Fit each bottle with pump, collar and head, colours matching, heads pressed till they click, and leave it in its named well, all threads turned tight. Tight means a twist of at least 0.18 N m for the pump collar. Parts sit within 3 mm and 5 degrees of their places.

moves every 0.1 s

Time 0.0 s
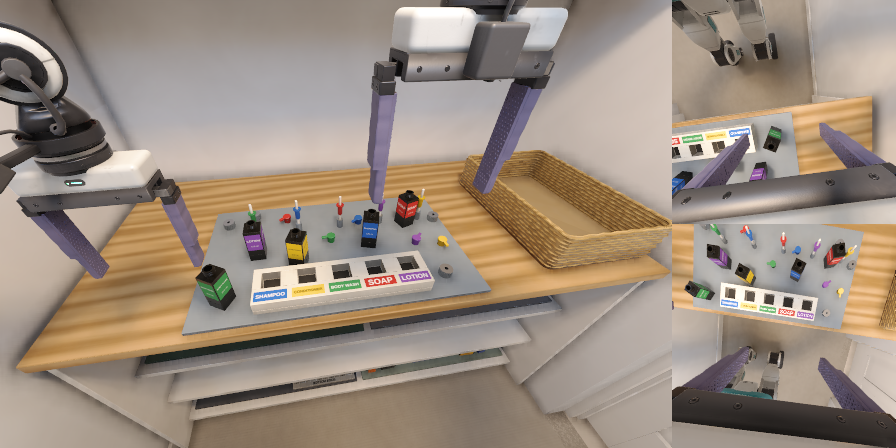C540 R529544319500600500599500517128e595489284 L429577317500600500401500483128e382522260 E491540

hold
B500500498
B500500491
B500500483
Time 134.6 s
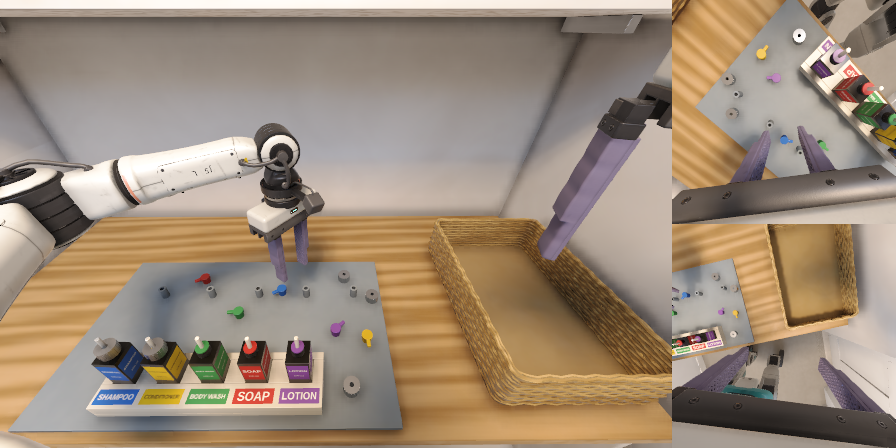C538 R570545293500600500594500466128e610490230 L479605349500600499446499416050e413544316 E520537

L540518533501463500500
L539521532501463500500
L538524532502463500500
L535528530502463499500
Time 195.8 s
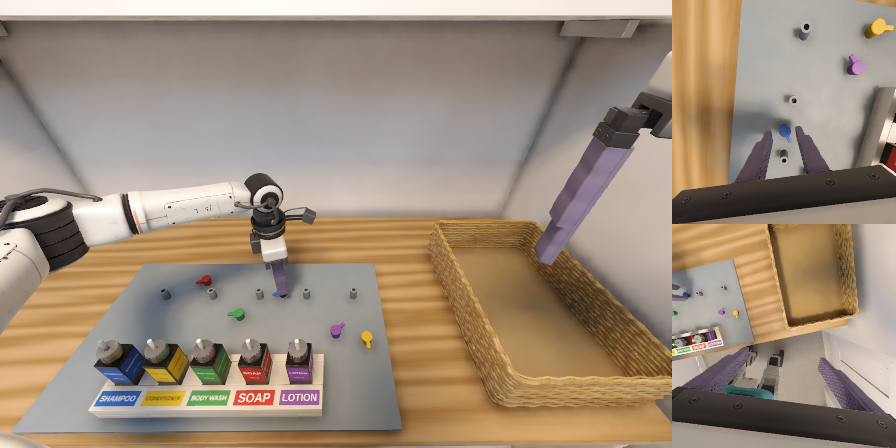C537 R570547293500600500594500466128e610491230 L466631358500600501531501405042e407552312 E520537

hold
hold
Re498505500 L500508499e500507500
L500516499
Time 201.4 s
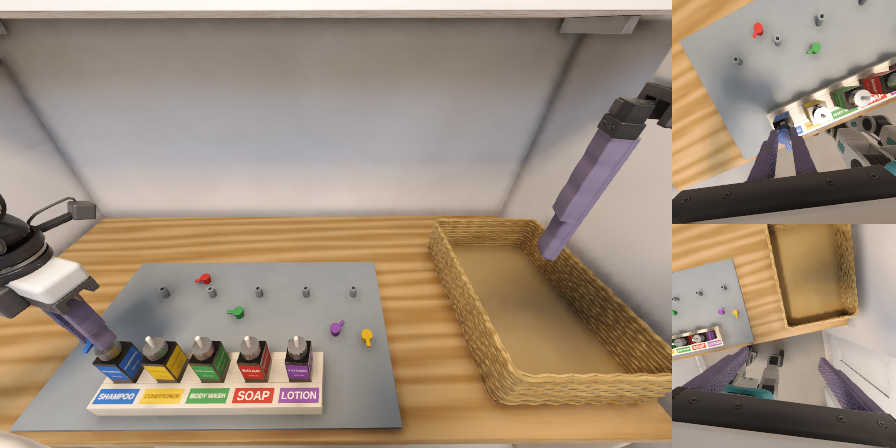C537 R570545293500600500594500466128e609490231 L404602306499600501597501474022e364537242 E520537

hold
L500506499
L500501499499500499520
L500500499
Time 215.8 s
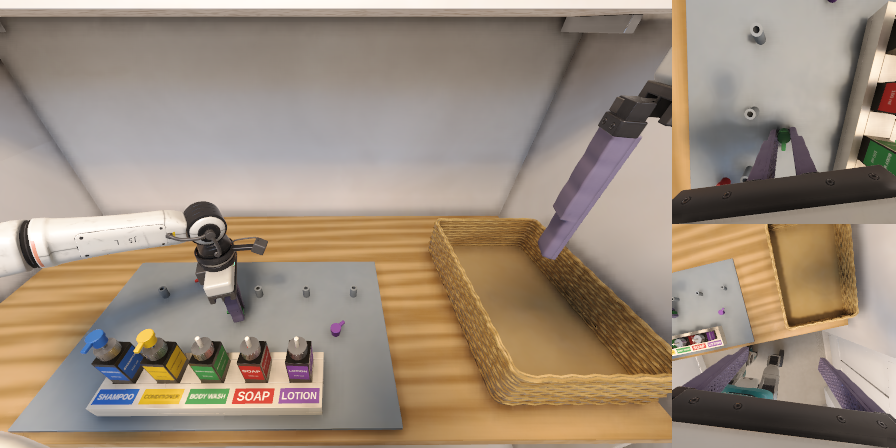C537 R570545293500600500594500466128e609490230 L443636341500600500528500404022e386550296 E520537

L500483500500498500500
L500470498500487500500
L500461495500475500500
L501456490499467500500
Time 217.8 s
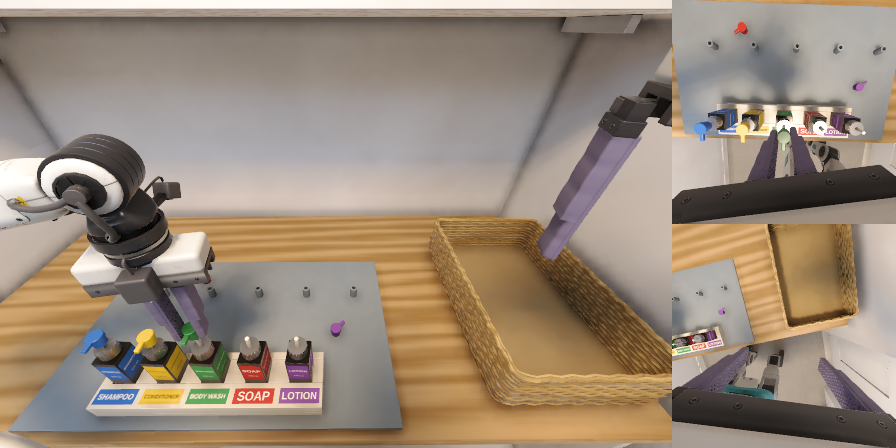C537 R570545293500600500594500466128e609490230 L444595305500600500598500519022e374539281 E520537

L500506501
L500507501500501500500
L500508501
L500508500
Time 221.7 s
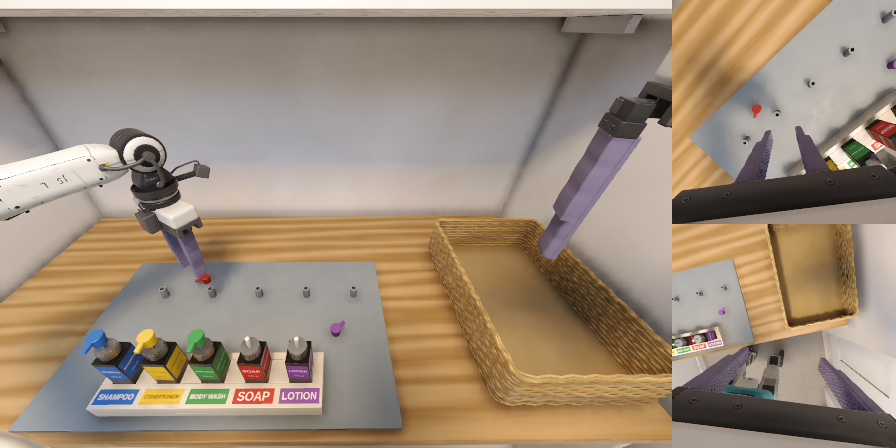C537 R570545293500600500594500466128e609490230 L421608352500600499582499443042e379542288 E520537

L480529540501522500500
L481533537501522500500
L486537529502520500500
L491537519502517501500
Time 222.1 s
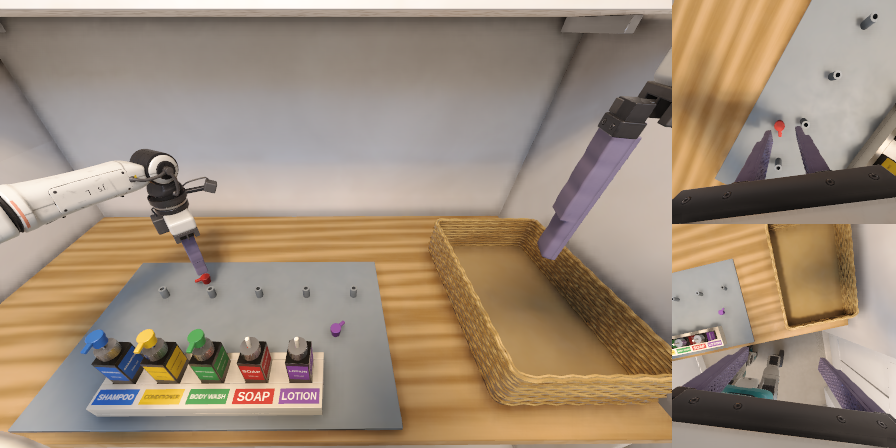C538 R570545293500600500594500466128e609490230 L413623365501600499561499421042e385546296 E520537

L495526509501511501500
L499514503
L501505501
hold
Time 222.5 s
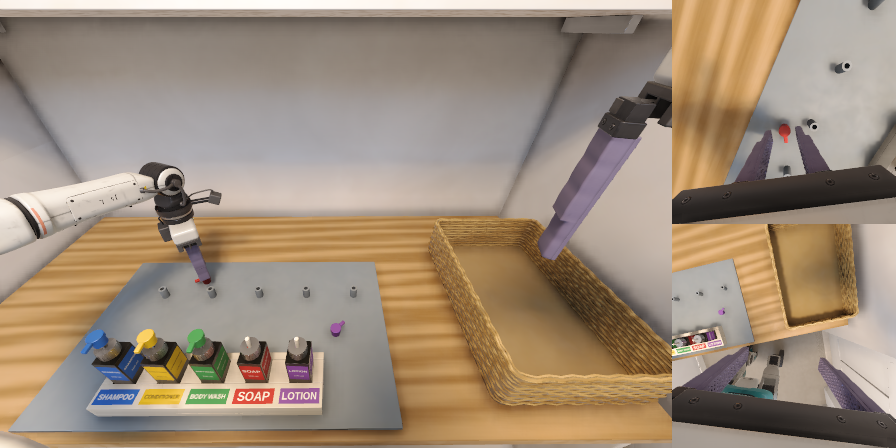C537 R570545293500600500594500466128e609490230 L413629367500600499556499417042e387548298 E520537

hold
L500508499501500500500
L500516499
L500518500
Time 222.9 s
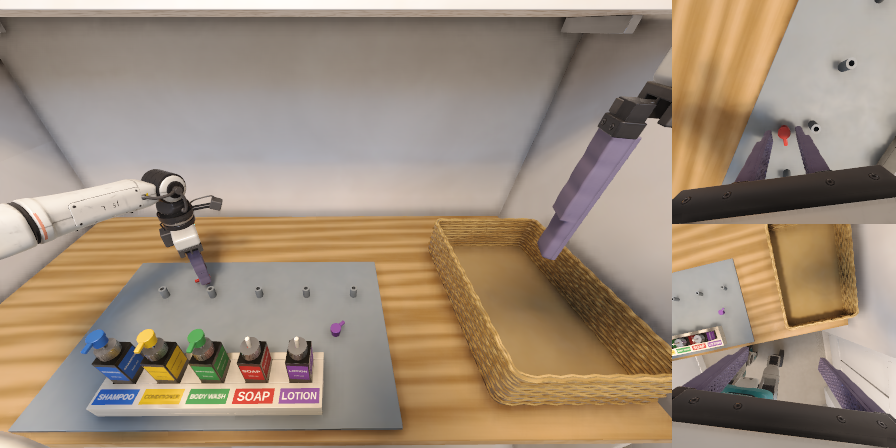C537 R570545293500600500594500466128e610490230 L413633367500600500556500417042e387549298 E520537

L501515500
L501509500
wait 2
L500500500500500500471
hold
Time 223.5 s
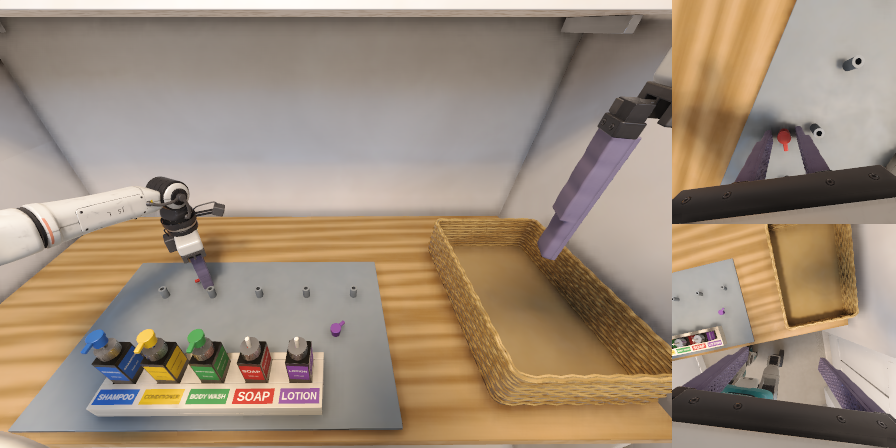C537 R570545293500600500594500466128e609490230 L413636367500600500556500417042e388551298 E520537

hold
hold
hold
hold
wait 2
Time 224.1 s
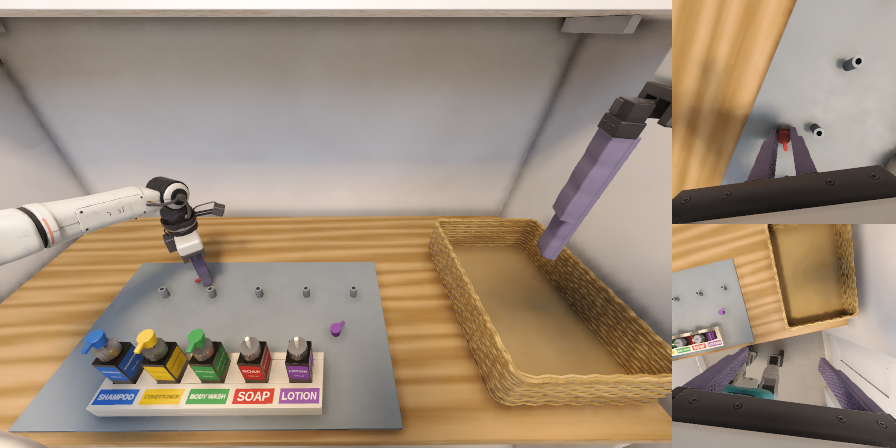C537 R570545293500600500594500466128e609490230 L413636367500600500556500417022e388551298 E520537

L500491499500497500500
L502479497500495500500
L509467489500490500500
L516460481500486500500
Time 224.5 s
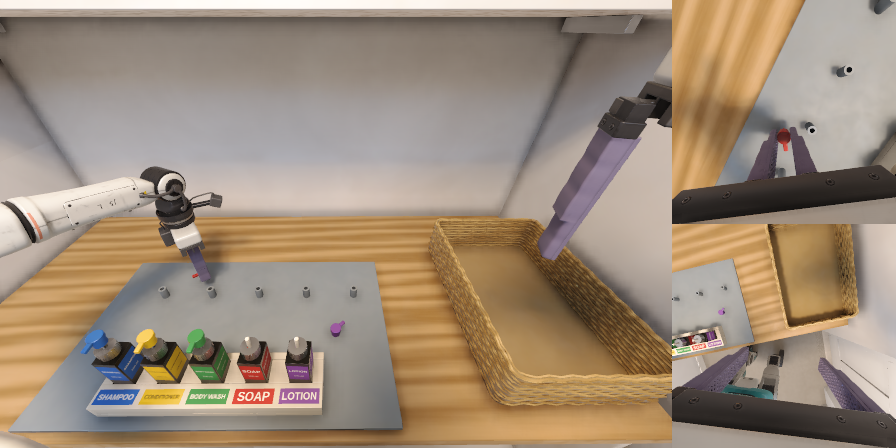C538 R570545293500600500594500466128e610490230 L415628365500600500563501422022e385548296 E520537

L522460473500484500500
L527464468499484500500
L529469464499484500500
L531472463499483499500
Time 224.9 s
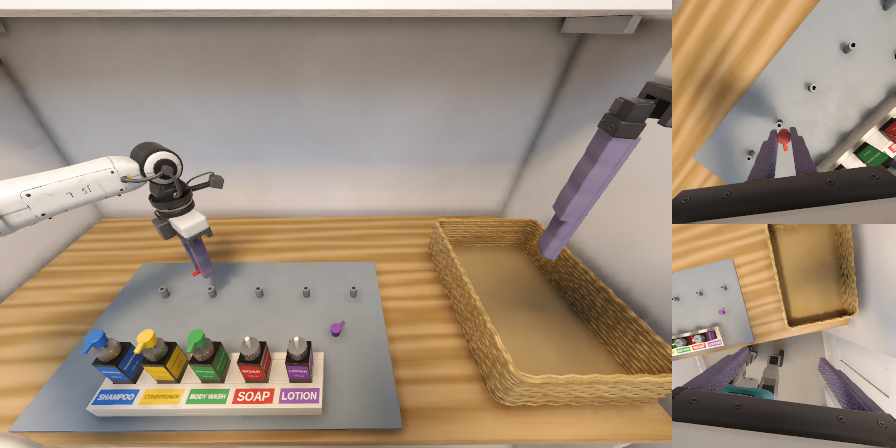C537 R570545293500600500594500466128e609490230 L426612352499600501580502439022e381544291 E520537

L532475462499483499500
L533478461499484500500e499494500
L534480460499484500500e501493503
L534481459498483499500
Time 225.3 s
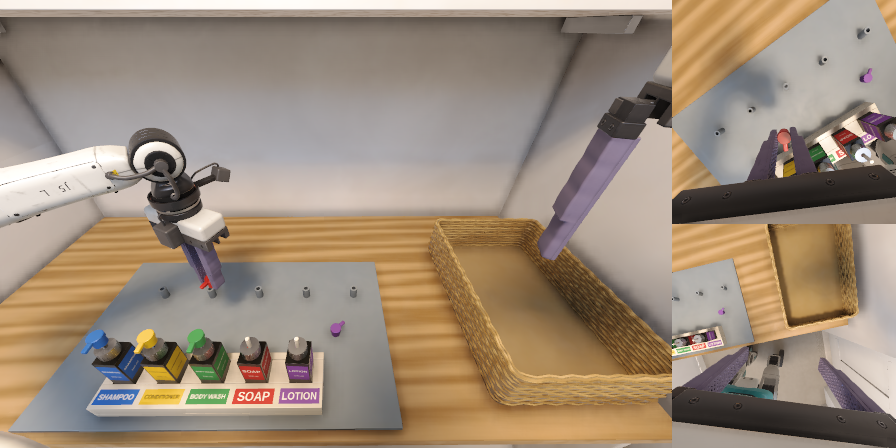C537 R570545293500600500594500466128e609490230 L440602335499600502592502461022e380541290 E520537

L534483459498483499500
L535485459499484500500
L536487458499484500500
L535490459499484499500
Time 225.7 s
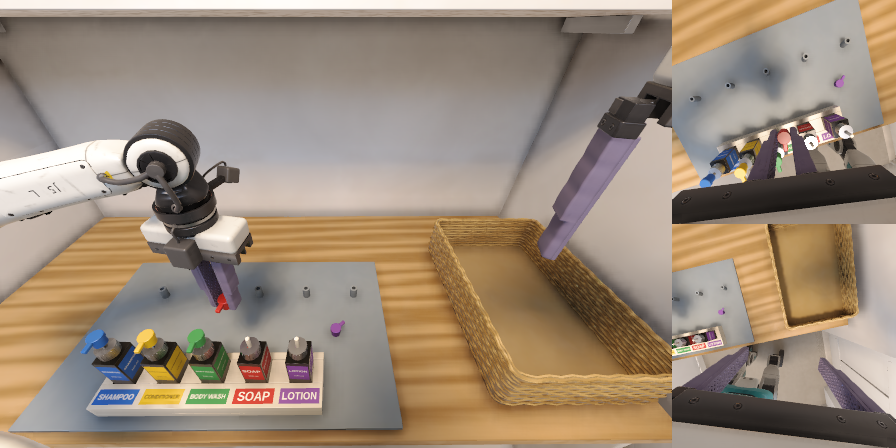C537 R570545293500600500594500466128e609490230 L455595317499600501599501486022e384540296 E520537

L529495466499487499500
L522501474499490500500
L512505486499494500500
L504507496
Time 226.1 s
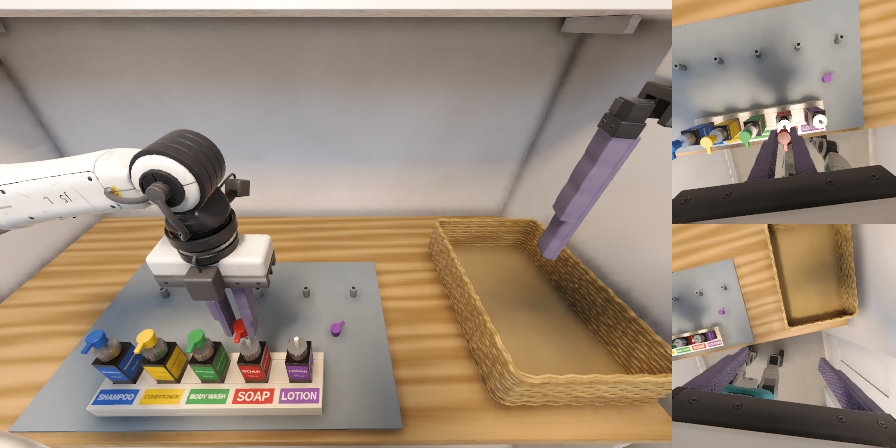C537 R570545293500600500594500466128e609490230 L464594306499600501600501501022e391540302 E520537

L501505499499500499500
hold
hold
L500502501
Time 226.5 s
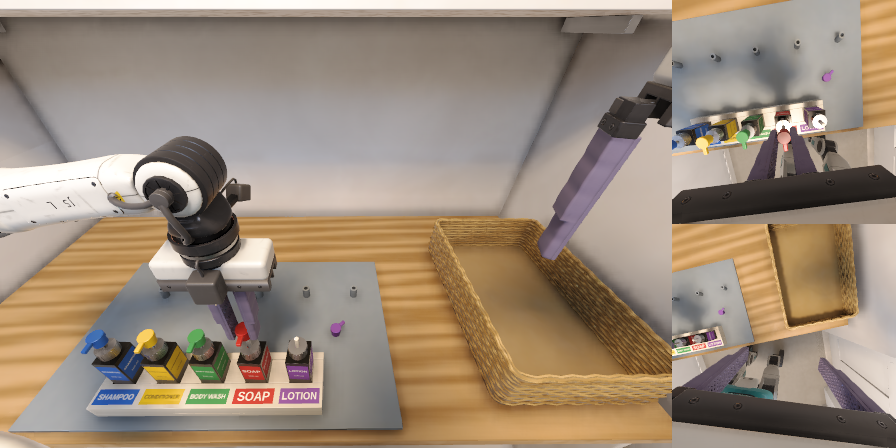C537 R570545293500600500594500466128e609490230 L465596306500600500600500501022e391540302 E520537

L499505502
L499507502
L500508501
L500508500
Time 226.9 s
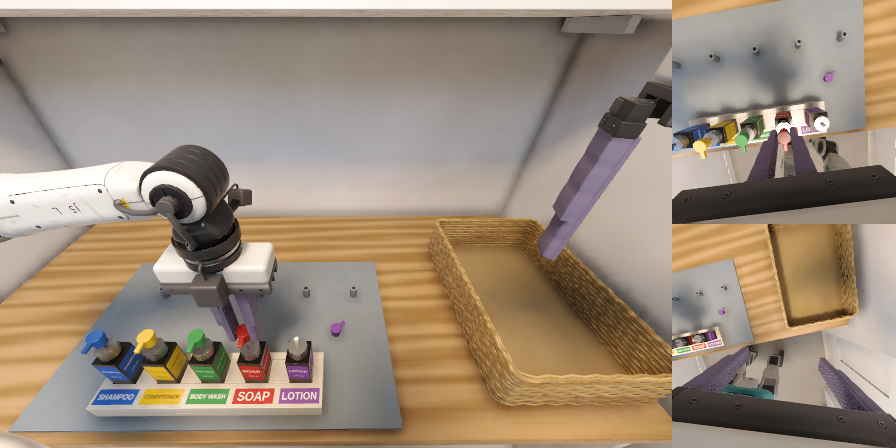C537 R570545293500600500594500466128e609490230 L464598306500600500600500501022e390541302 E520537

L500507500
hold
hold
hold
L499508500
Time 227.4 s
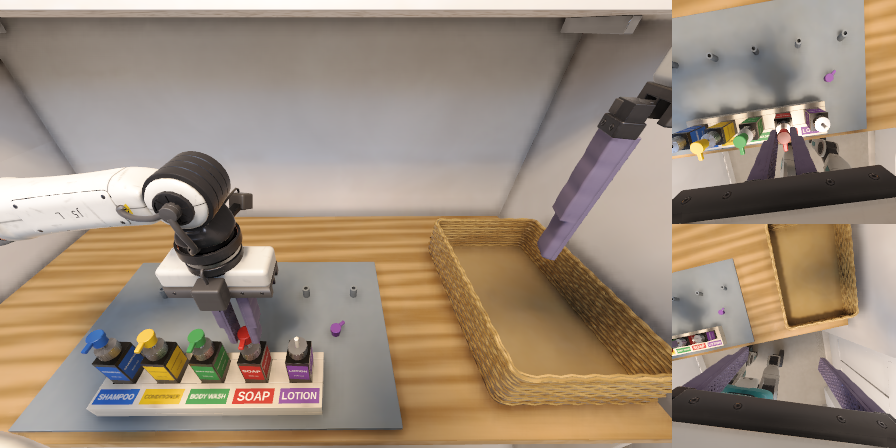C537 R570545293500600500594500466128e609490230 L464599306500600500600500501022e390542302 E520537

L499512500
L500514500e498500499
L499516500e500503499
L499516500e499506499
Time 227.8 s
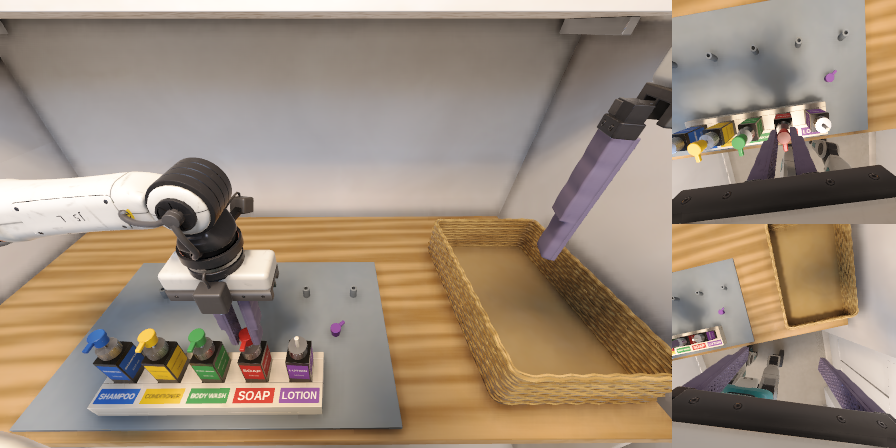C537 R570545293500600500594500466128e609490231 L464601307500600501600500501022e390542302 E520537

Le499504499
hold
hold
L499506500
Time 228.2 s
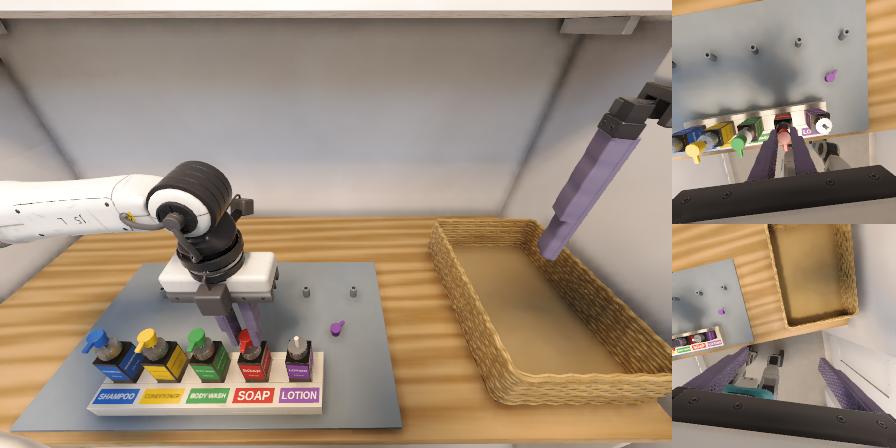C537 R570545293500600500594500466128e609490231 L464602307500600501600500501022e390542302 E520537

L499501500499500500520
L500500500
L500500500
hold
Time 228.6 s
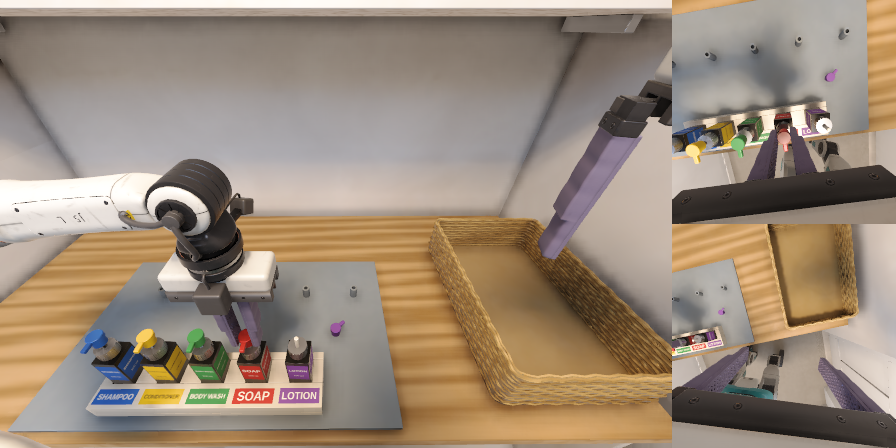C537 R570545293500600500594500466128e609490230 L464601306500600500600500501024e390541301 E520537

hold
hold
L500498500
L500491500
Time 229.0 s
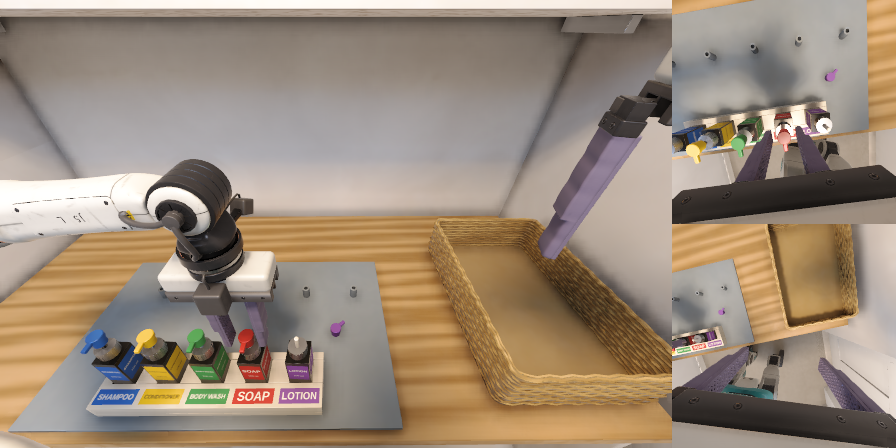C537 R570545293500600500594500466128e609490230 L464601306500600500600500501042e390541301 E520537

L501484501500501500500
L508479506500505500500
L517480511500510500500
L528493518500515500500
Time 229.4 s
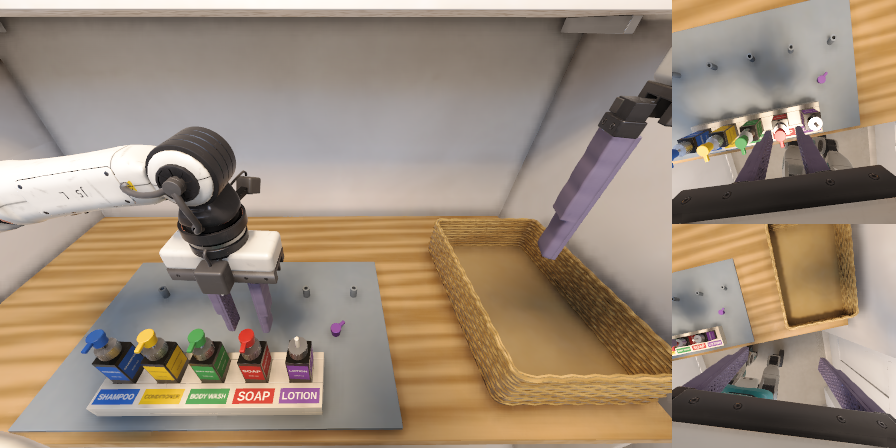C537 R570545293500600500594500466128e610490230 L468593309500600500600500493042e394539305 E520537

L536509525500517500500
L539521526500517500500
L537527525500518500500
L534531524501518500500
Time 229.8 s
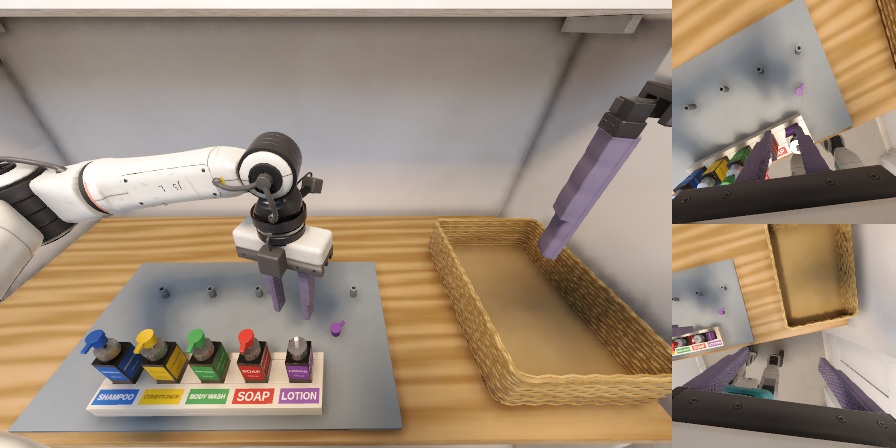C538 R570545293500600500594500466128e609490230 L484600319499600499594501467042e410543315 E520537

L533535522501518499500
L530539520501518499500e527514508
L526541518501518499500e525513506
L519542514501516499500
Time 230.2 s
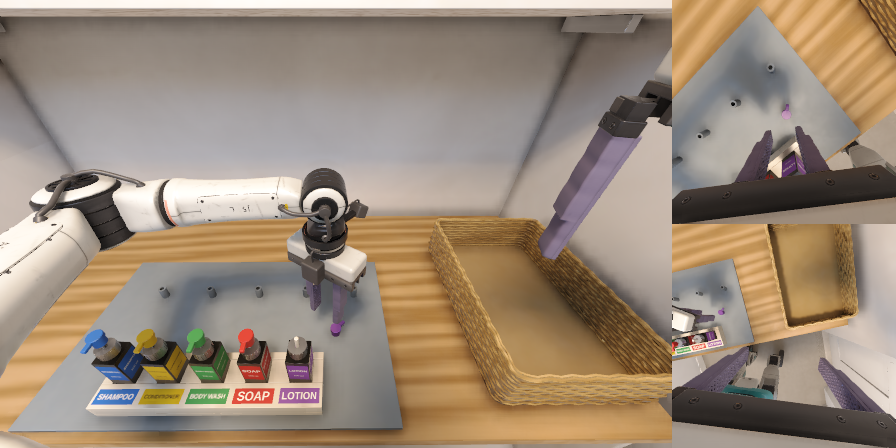C537 R570545293500600500594500466128e609490230 L497616328499600499582500443042e423548319 E520537

L512539509501514499500
L505527504501508499500
L501514501
L500505500
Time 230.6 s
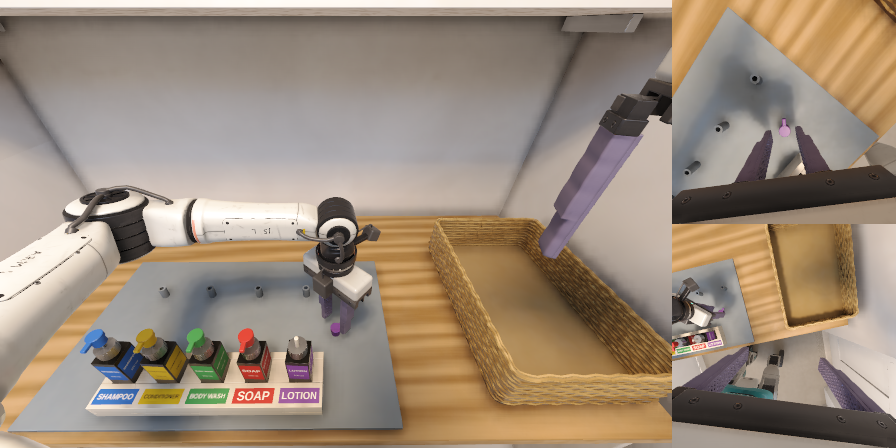C537 R570545293500600500594500466128e609490230 L500628331500600500574500433042e426554319 E520537

L500502500500500500500
hold
hold
L500508499
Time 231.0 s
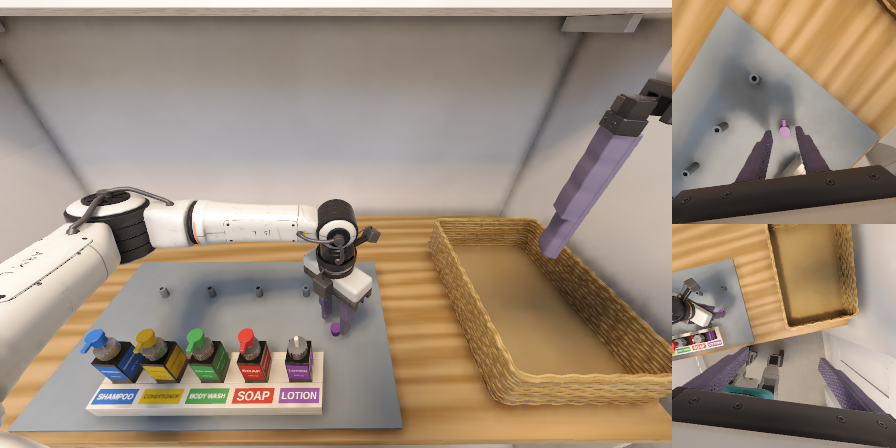C537 R570545293500600500594500466128e609490230 L500629331500600500574500433042e427554319 E520537

L499516498
L499518499
L500515500
L500509500
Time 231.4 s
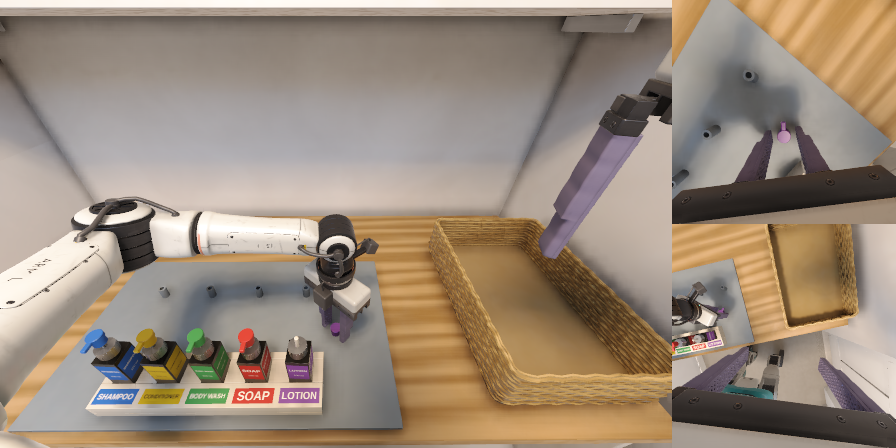C537 R570545293500600500594500466128e609490230 L500636330500600500574500433042e427557318 E520537

hold
hold
L500500500500500500471
hold
hold
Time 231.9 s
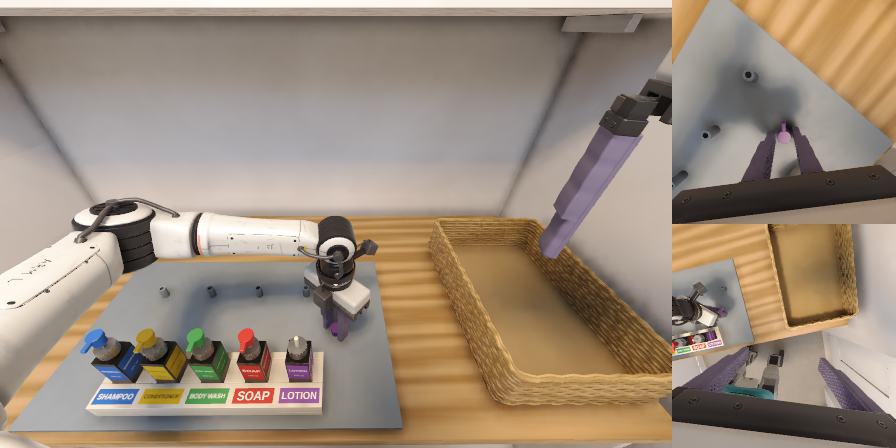C537 R570545293500600500594500466128e609490230 L500636330500600500574500433023e427557318 E520537

hold
hold
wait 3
L500491500
L500482500500504500500
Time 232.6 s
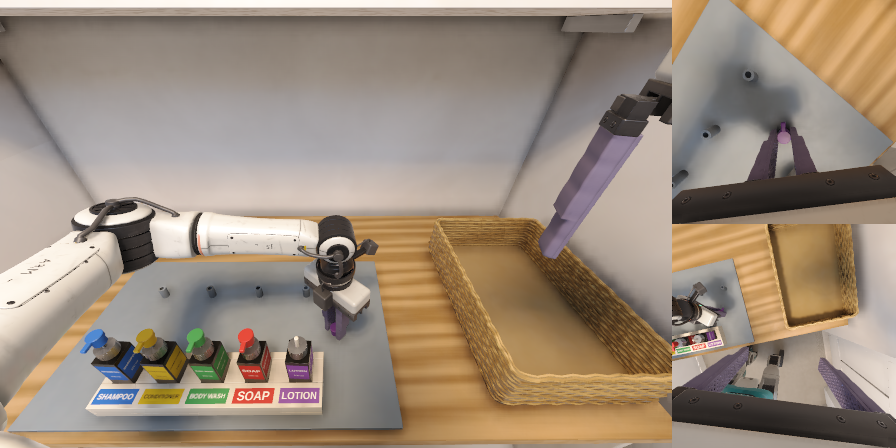C537 R570545293500600500594500466128e609490230 L500635330500600500574500433022e427557318 E520537

L500474500500518500500
L499470498500533500500
L497466496500542500500
L495465493500545500500
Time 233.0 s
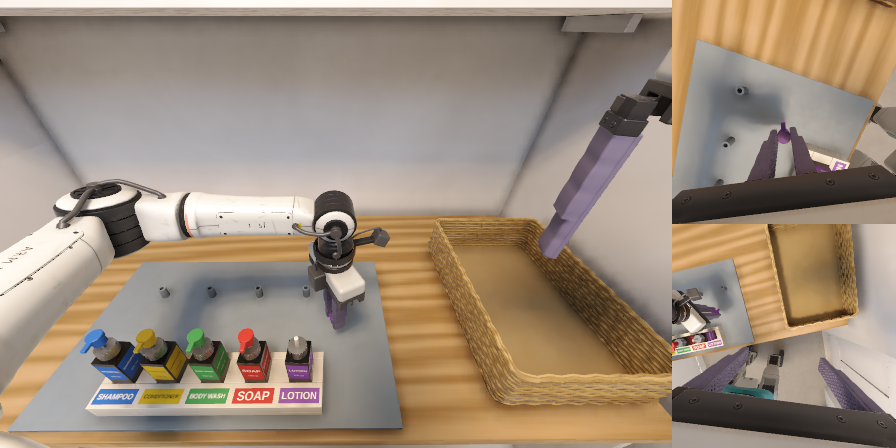C537 R570545293500600500594500466128e609490230 L499622329500600501539501408022e425550319 E520537

L494466490499546500500
L491467487499547501500
L489468484500547501500
L488471482500547500500
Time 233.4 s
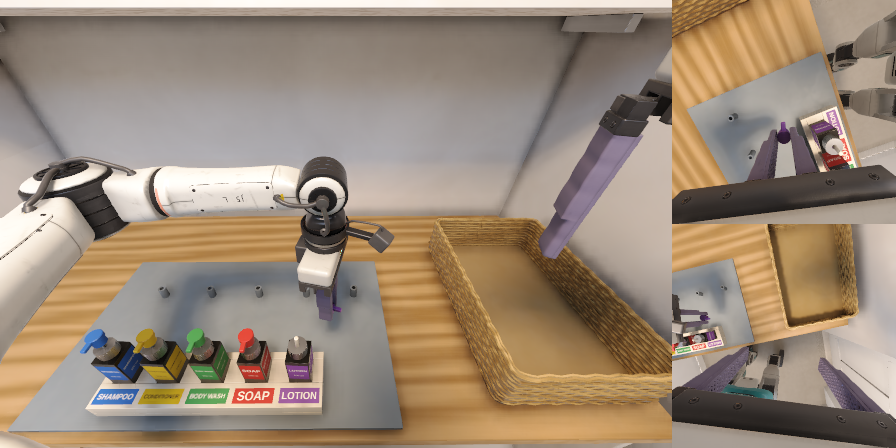C537 R570545293500600500594500466128e609490230 L496607324500600501469501405022e421543319 E520537

L487474480499546500500e487485497
L485476477499546501500
L483479474500547501500
L482484474500546500500
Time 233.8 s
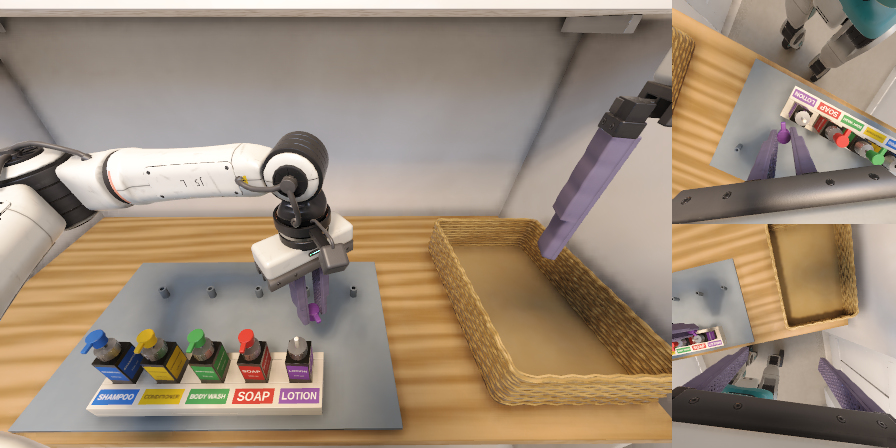C537 R570545293500600500594500466128e609490230 L489596314500600501414501448022e414538316 E520537

L485491477499538500500
L488497482499529501500
L494503490499516501500
L499506497
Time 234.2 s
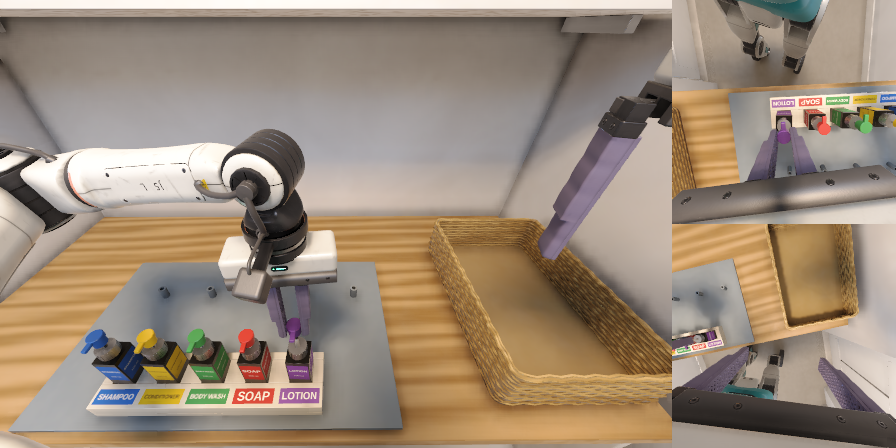C537 R570545293500600500594500466128e609490230 L484594306500600500401500490022e410538315 E520537

L500505500
hold
hold
hold
L500502500501500500500
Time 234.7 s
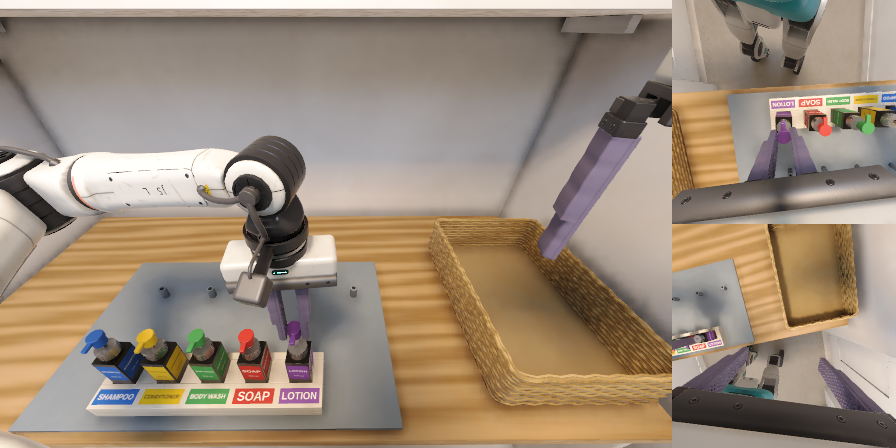C537 R570545293500600500594500466128e609490230 L484596306500600500401500490022e410539315 E520537

L500505501
L500507501
L500508500
L500508500
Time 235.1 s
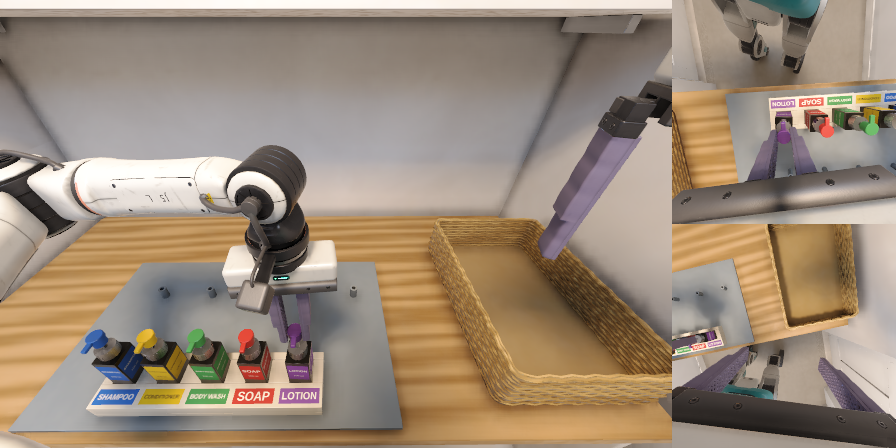C537 R570545293500600500594500466128e609490230 L484598306500600500400500490022e410540315 E520537

L500507500
hold
hold
L500507500
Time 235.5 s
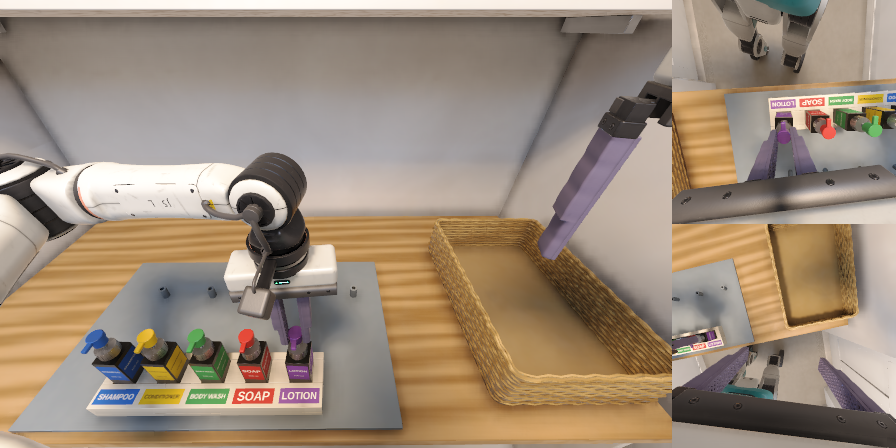C537 R570545293500600500594500466128e609490230 L484600306500600501401500490022e410541315 E520537

L500511500
L500513500
L499515500
L499514500
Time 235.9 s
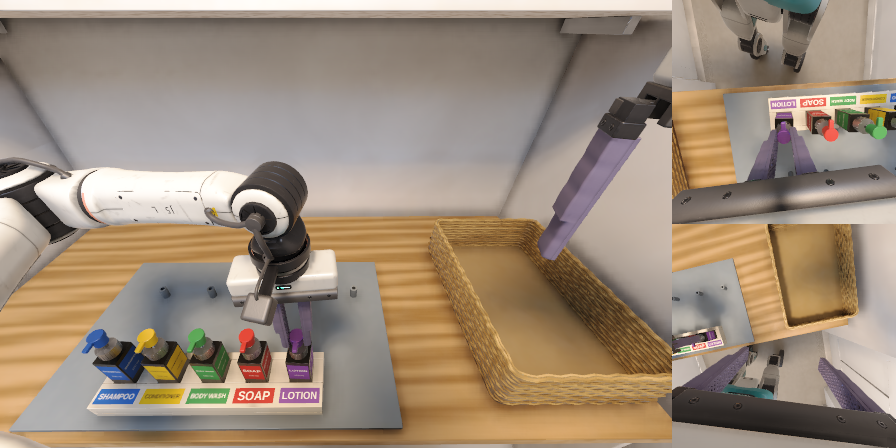C537 R570545293500600500594500466128e609490231 L484602307500600501401501490022e410542315 E520537

hold
hold
L499506500
L499501500499500501538
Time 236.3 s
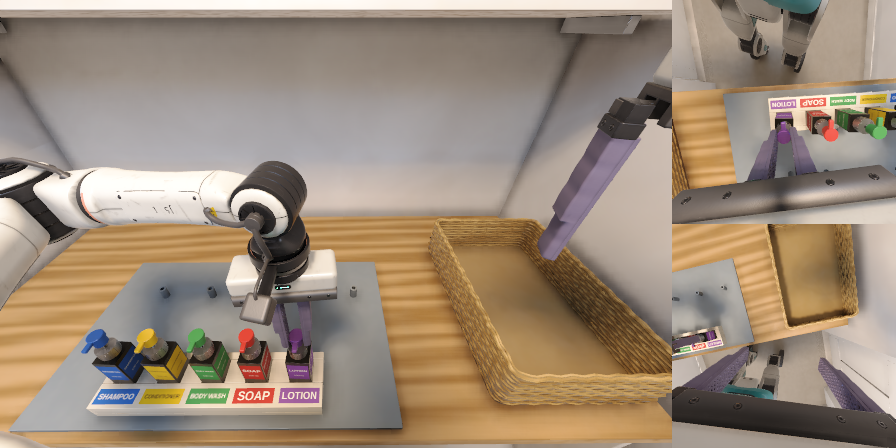C537 R570545293500600500594500466128e609490230 L484602306500600501400500490022e410542315 E520537

L500500500
L500500500
hold
hold
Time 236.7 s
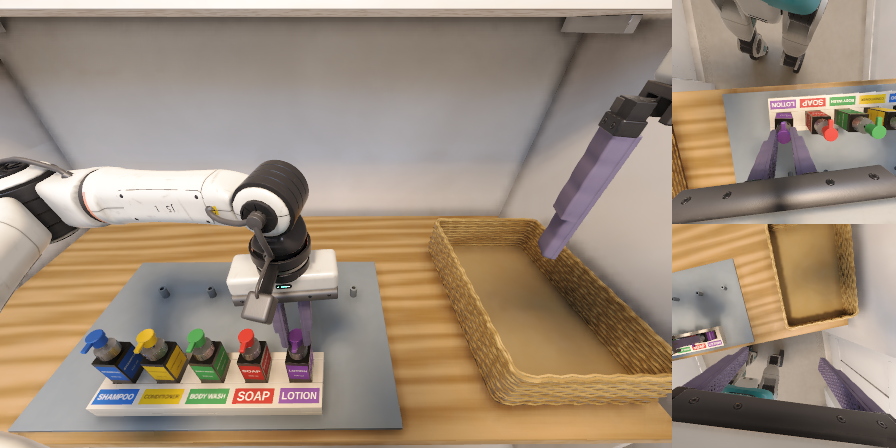C537 R570545293500600500594500466128e609490230 L484602306500600500400500490022e410542315 E520537

hold
hold
hold
L500499500
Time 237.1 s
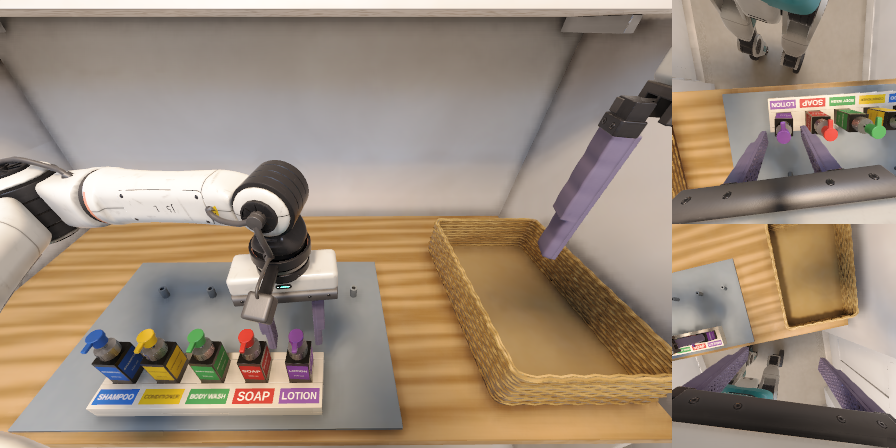C537 R570545293500600500594500466128e609490230 L484602306500600500401500490060e410542315 E520537

L500494500
L500488501e500491501
L500478505e501486500
L500470510
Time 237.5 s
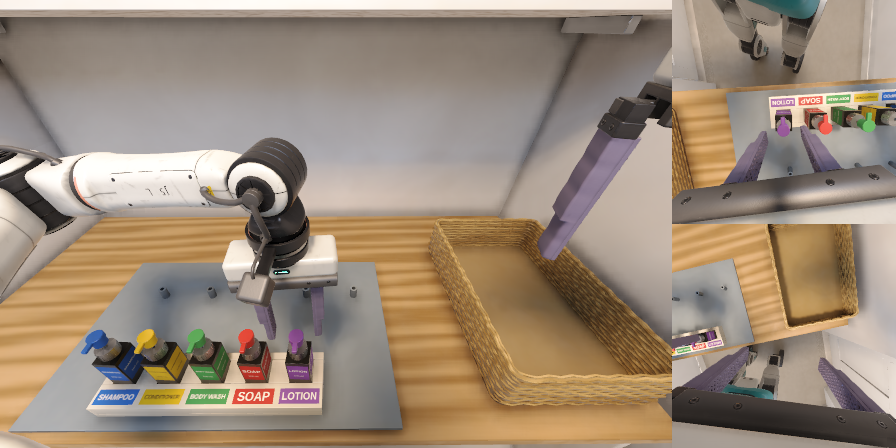C537 R570545293500600500594500466128e609490230 L484595308500600500401500490060e410539315 E520537

L500470518
L500475524
L500485521
L500494514
